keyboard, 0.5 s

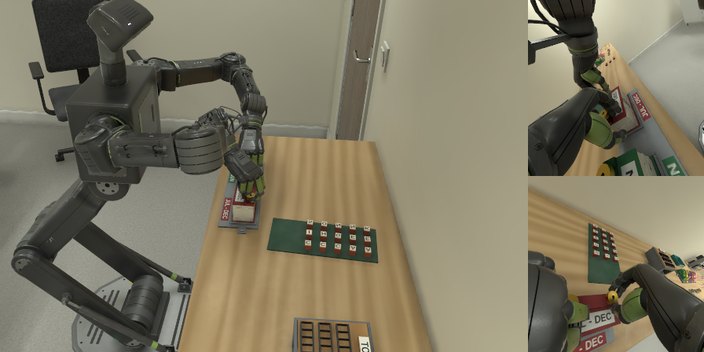R -11 791 1103, 5 100 -4, 79 -7 -61, 13, tips 8 32 123, 24 61 125, 6 58 123, -10 42 56, -22 42 51. L -32 804 1219, -1 96 -27, 4 28 96, 33, tips 15 -23 124, 24 -71 125, 7 -71 125, -10 -40 66, -21 -39 59. Base. Camera 880, 2 55 84, 100 -3 0

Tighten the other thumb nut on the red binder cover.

R> d1 r4 w1 q25 z21 thumb -4 -25 5 index 1 19 3 middle 0 17 3 ring -1 -1 4 little 0 -2 4 L> x1 middle -1 -1 0
